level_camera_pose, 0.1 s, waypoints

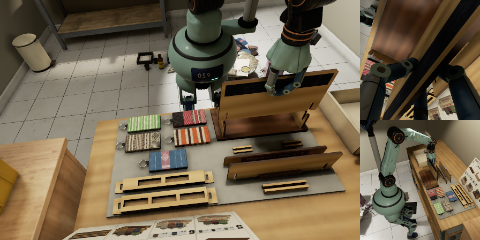R 226 410 431, 0 100 2, 9 2 -100, 0, tips 0 -11 146, 5 5 145, -5 5 145. Base. Camera 612, -6 76 64, 100 8 0
R556602358500600502509502400000t500500500i500500500m500500500 B500500500

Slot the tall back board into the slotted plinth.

R556604357500600502507502400031t500527482i471481472m528482474
